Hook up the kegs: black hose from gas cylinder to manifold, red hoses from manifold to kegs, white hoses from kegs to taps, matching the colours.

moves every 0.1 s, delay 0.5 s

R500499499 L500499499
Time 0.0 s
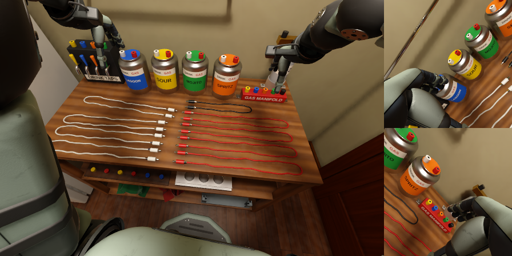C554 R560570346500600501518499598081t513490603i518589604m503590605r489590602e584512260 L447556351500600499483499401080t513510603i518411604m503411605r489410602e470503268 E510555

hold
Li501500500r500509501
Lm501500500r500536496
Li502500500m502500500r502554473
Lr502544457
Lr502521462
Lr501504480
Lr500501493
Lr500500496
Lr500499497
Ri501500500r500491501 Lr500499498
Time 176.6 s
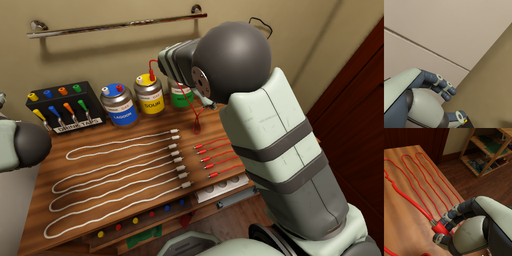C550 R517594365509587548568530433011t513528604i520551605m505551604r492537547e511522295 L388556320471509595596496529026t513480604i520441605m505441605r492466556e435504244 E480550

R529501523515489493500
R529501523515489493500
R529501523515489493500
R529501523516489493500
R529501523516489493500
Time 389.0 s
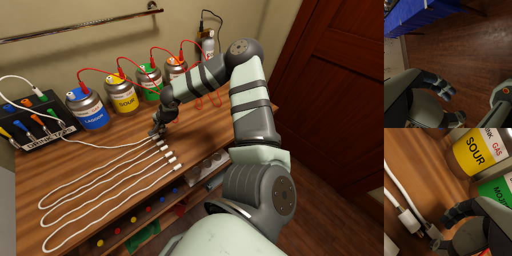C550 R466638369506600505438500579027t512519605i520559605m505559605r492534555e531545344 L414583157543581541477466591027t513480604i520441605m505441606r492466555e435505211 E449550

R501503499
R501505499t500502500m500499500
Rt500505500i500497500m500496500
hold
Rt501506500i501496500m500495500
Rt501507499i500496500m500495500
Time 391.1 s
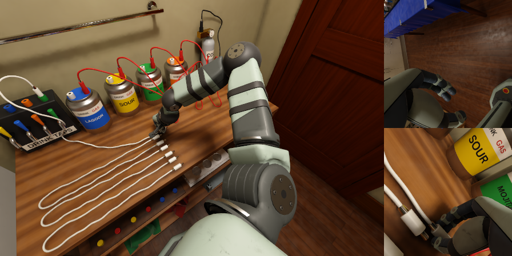C550 R464640370504600506439498579014t512523605i521548607m505551606r492534555e531547346 L414583157543581541477466591027t513480604i520441605m505441606r492466555e435505211 E449550

R504496498r500500498
R503488499i498487495r500500498
R501480499
R501477499r500500498e507492497
R501478499
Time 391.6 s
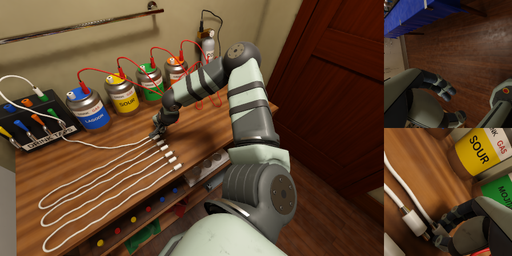C550 R465640369504600505439498579011t512526604i520549606m505549605r492534552e531547346 L414583157543581541477466591027t513480604i520441605m505441606r492466555e435505211 E449550

R500486500
Ri498488496r500501498
hold
R501500499
hold
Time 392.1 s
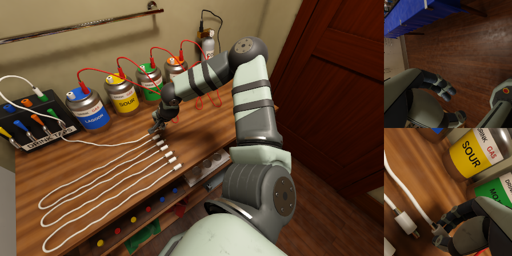C550 R465633369505600504438500579011t512526604i520548606m505549605r492534550e533544344 L414583157543581541477466591027t513480604i520441605m505441606r492466555e435505211 E449550

R501499499r500501500
Rt503521492i496488495m500490495
R501493500501502502500t503523491i496487494
R501485500501504505500r500501499
R501476500501507509500t504523491
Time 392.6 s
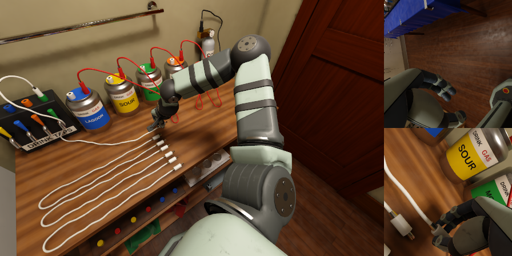C550 R465631369506600504438500579010t512525604i521547606m505549605r492535547e535543343 L414583157543581541477466591027t513480604i520441605m505441606r492466555e435505211 E449550

R502470500502509513500
R502465500502511515500
R502463501502511515500
R502462501502511515500
R502463501502512515500
R502462500503512515500e512497495
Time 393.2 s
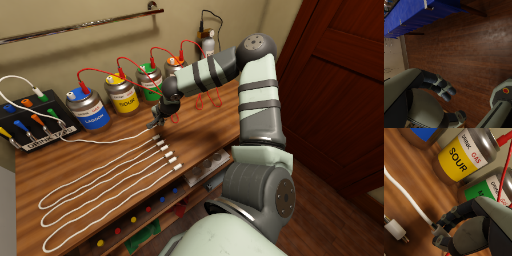C550 R465625369499600505443495582010t512526604i520547606m506549605r492536547e538542342 L414583157543581541477466591027t513480604i520441605m505441606r492466555e435505211 E449550

R502462500503512515500
R502463501502511515500
R501464501502511515500
R501465501502512515500
R501467502503512515500
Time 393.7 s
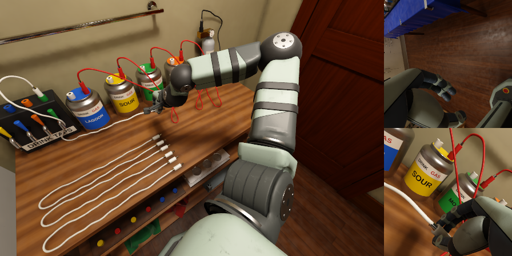C550 R465607370474596512464479591010t512526604i520548606m506549605r492536546e549540339 L414583157543581541477466591027t513480604i520441605m505441606r492466555e435505211 E449550

R500468503503512516500
R500471504502512516500
R500473506502511515500
R499476508502512515500
R499483511503512515500
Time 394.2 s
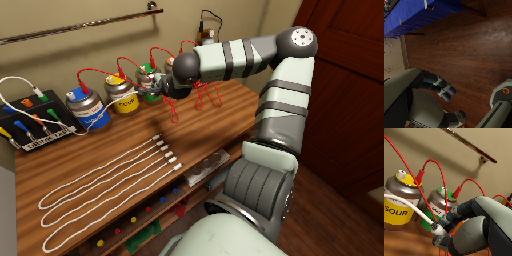C550 R465587371453585523491469595010t512526604i520548606m506549605r492536546e553536336 L414583157543581541477466591027t513480604i520441605m505441606r492466555e435505211 E449550

R497489514503512516500
R497495517502511516500
R496499520502511515500e474493499
R496502521502512516500e466488494
R496502520502512516500e460486491
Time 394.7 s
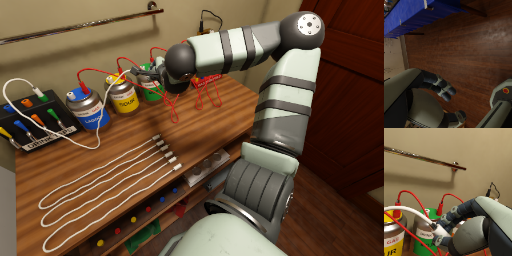C550 R464572375438568538520467592010t512526604i520547606m506549605r492536546e549529333 L414583157543581541477466591027t513480604i520441605m505441606r492466555e435505211 E449550

R496503520502512516500e457488490
R496503520502512515500e455493490
R496504520502512515500t505523491i497488495m499489495e454498490
R497505521503512516500e453502491
R496506521503512516500e454507492
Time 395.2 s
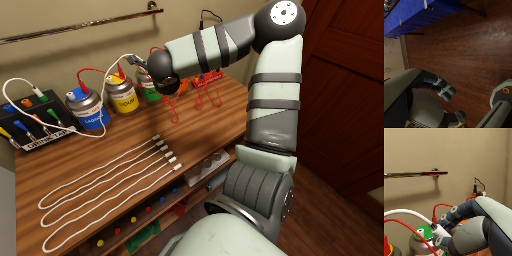C550 R462569385431548555547472584010t512526604i520547606m506549605r492536546e536524331 L414583157543581541477466591027t513480604i520441605m505441606r492466555e435505211 E449550

R496508521502512516500e456513493
R495513519502510514500e461519498
R494519517501508511500e465523500
R495522512501505506500e472522501
R497521507
